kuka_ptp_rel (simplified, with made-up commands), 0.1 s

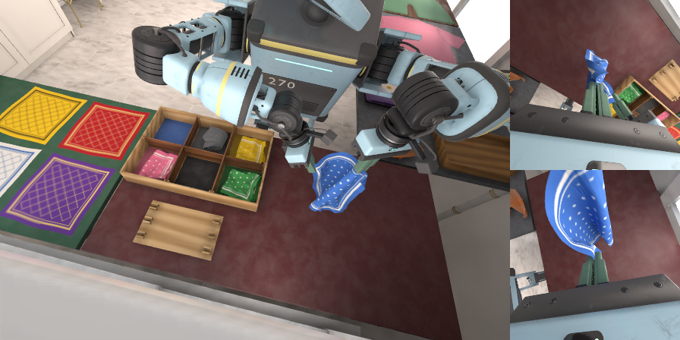R joints 128 18 -99 109 102 -48 3, 412 90 253, 4 55 -83, 100 -7 0, 2. L joints 139 42 -93 108 113 -98 -88, 439 188 342, 1 0 -100, 43 -90 0, 2. Torso joints 444. Base. Camera 788 -37 793, -51 -4 -86, -22 97 9

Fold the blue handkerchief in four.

R: PTP_REL {A1 0.59, A2 -0.55, A3 0.14, A4 -0.75, A5 1.19, A6 -1.86, A7 -0.68}
R: GRIP(0.0)
L: PTP_REL {A1 0.82, A2 0.40, A3 -1.37, A4 0.56, A5 0.20, A6 0.87, A7 2.98}
L: GRIP(0.7)
